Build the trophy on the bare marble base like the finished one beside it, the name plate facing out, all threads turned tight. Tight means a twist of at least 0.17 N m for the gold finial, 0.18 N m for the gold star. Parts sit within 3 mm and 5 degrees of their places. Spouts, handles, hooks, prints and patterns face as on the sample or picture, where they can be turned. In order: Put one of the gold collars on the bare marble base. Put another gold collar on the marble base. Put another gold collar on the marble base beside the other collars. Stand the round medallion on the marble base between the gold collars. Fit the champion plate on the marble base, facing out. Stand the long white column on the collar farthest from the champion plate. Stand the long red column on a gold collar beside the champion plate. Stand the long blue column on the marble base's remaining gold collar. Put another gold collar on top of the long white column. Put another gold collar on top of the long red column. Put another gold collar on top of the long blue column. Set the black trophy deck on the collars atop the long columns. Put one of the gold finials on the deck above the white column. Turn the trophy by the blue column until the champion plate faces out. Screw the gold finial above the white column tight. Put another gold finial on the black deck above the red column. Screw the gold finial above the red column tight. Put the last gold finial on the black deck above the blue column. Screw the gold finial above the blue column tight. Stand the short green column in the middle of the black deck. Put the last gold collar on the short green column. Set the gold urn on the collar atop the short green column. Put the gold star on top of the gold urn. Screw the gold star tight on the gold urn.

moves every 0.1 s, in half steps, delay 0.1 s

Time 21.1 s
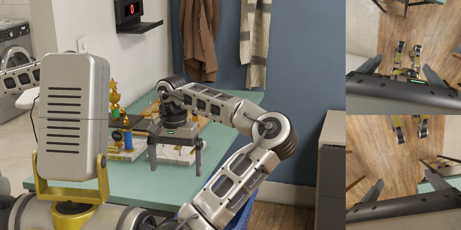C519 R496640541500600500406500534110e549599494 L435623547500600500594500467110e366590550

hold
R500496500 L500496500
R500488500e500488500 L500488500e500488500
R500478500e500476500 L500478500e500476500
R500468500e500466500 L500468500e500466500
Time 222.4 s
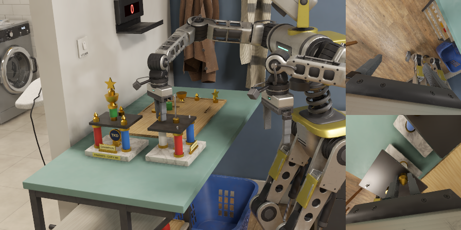C519 R482661697500600500448500585023e519588756 L570641596500600500473500596110e636596571

R500500500500580500500
R500500500500598500500
R500500500500600500500
R500500500500602500500
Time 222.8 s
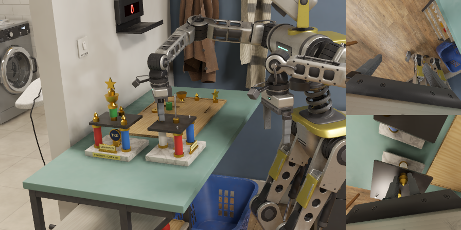C519 R482661697500600500495500600023e519588756 L570641596500600500473500596110e636596571

R500500500500602500500e501488494
R500500500500600500500
R500500500500600500500
R500500500500592500500
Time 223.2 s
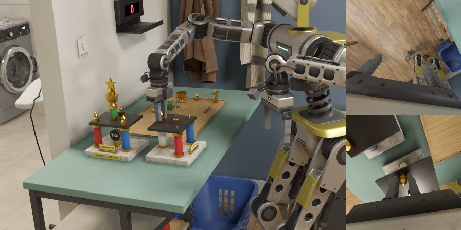C519 R482661697500600500564500576023e520585755 L570641596500600500473500596110e636596571

R500500500500578500500
R500500500500556500500
R500500500500534500510
R500500500500516500509
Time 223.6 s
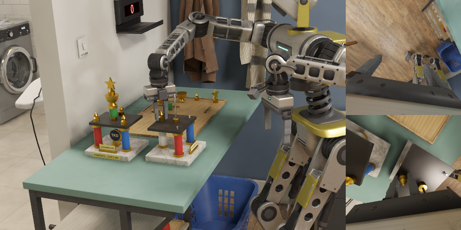C519 R482661698500600500596500529023e520584755 L570641596500600500473500596110e637596571

hold
hold
hold
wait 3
R500500500500458500500
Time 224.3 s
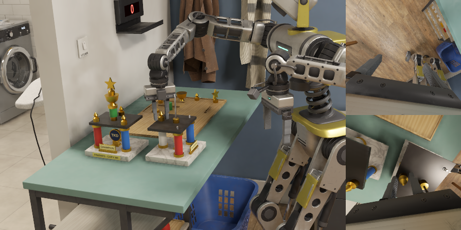C519 R482661698500600500598500522032e520584755 L570641596500600500473500596110e637596571

R500500500500416500500
R500502500500400500500e498506498
R500502500500398500500
R500500500500398500500
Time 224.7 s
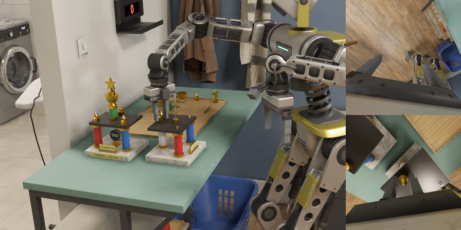C519 R482661698500600500575500566032e520585755 L570641596500600500473500596110e637596571

R500500500500400500500
R500500500500400500500
R500500500500398500500
R500500500500398500500
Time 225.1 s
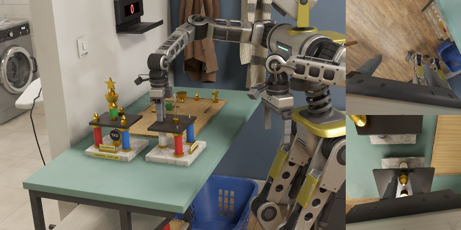C519 R482661697500600500510500600032e519587756 L570641596500600500473500596110e637596571

R498500500500406500500
R500500500500442500500
R500500500500480500500
hold
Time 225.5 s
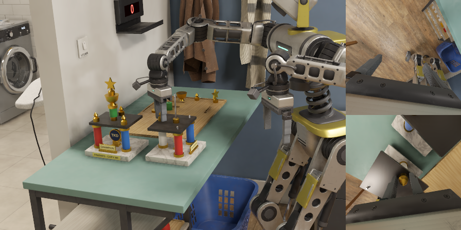C519 R482661697500600500449500586032e519589756 L570641596500600500473500596110e637596571

R500500500500500500468
hold
hold
hold
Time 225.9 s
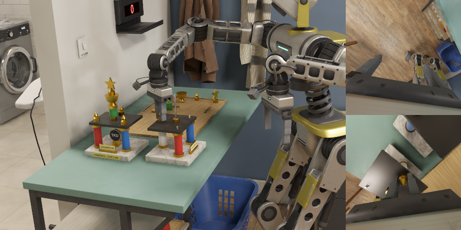C519 R481661697500600500448500585023e519589756 L570641596500600500473500596110e637596571

R500500500500508500500
R500500500500542500500
R500500500500580500500e502490498
R500500500500598500500
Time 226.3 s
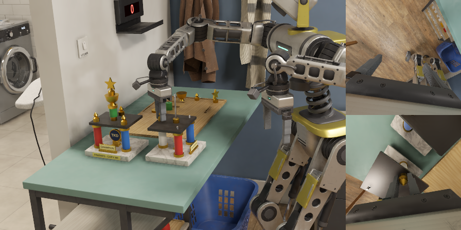C519 R481661697500600500460500591023e519589756 L570641596500600500473500596110e637596571

R500500500500600500500
R500500500500600500500
R500500500500600500500
R500500500500602500500e503484495
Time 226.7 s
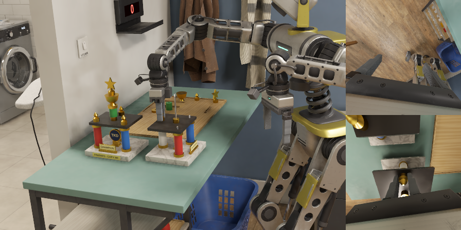C519 R481661698500600500532500595023e520587756 L570641596500600500473500596110e637596571

R500500500500600500500
R500500500500590500500
R500500500500578500500
R500500498500556500500
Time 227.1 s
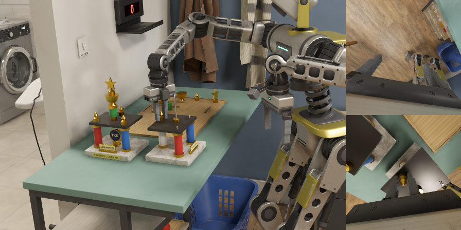C519 R482661698500600500587500550023e520584755 L570641596500600500473500596110e637596571

R500500498500534500510
R500500498500516500509
hold
hold
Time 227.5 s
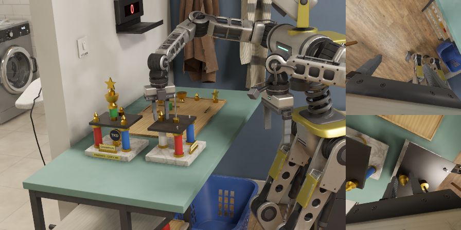C519 R481661697500600499597500523032e520584754 L570641596500600500473500596110e637596571

R500500502500494500500
R500500502500458500500
R500500500500420500500
R500500500500402500500
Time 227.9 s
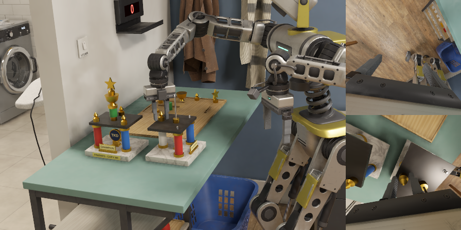C519 R482661697500600500594500535032e520584755 L570641596500600500473500596110e636596571

R500500500500400500500
R500502500500398500500
R500500500500398502500
R500500500500400502500
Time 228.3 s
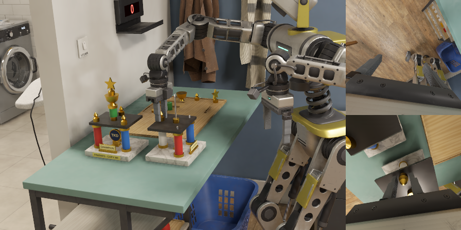C519 R482661697501600500546500589032e520587756 L570641596500600500473500596110e636596571

R500500500500400500500e501502504
R500500500500398500500
R500500500500406500500
R500502500500440500500
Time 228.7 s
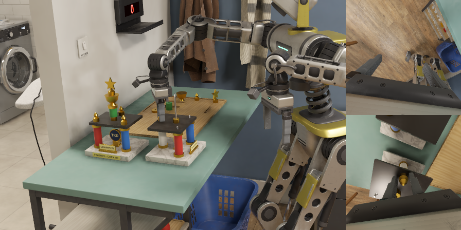C519 R482661697500600500472500596032e519588756 L570641596500600500473500596110e637596571

hold
R500500500
R500500500500500500468
hold
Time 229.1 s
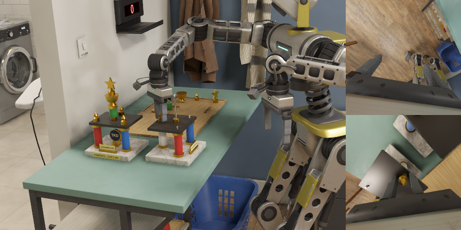C519 R482661697500600500448500585032e519589756 L570641596500600500473500596110e637596571

hold
hold
R500500500500508500500
R500500500500542500500
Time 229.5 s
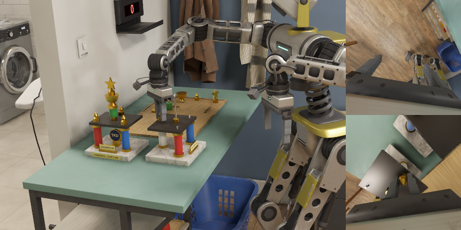C519 R482661697500600500448500585023e519589756 L570641596500600500473500596110e637596571

R500500500500580500500
R500500500500598500500
R500500500500600500500
R500500500500602500500e503484495
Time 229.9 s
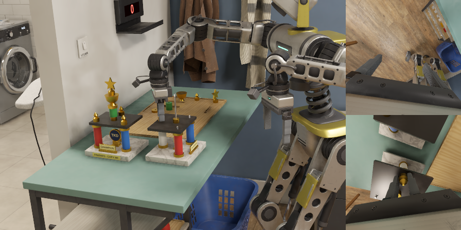C519 R481661697500600500495500600023e519588756 L570641596500600500473500596110e637596571

R500500500500602500500
R500500500500602500500
R500500500500600500500
R500500500500590500500
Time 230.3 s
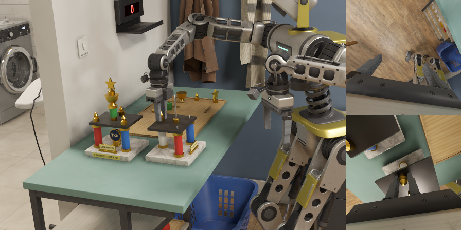C519 R482661698500600500565500576023e520585755 L570641596500600500473500596110e637596571

R500500500500578500500
R500500500500556500500
R500500500500534500510
R500500500500516500509
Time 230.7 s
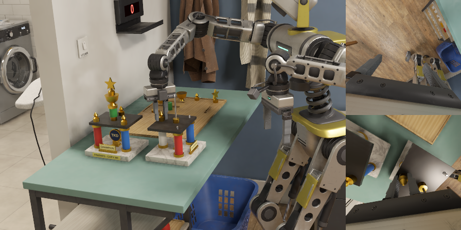C519 R482661698500600500596500529023e520584754 L570641596500600500473500596110e637596571

hold
hold
hold
hold
R500498500500458500500
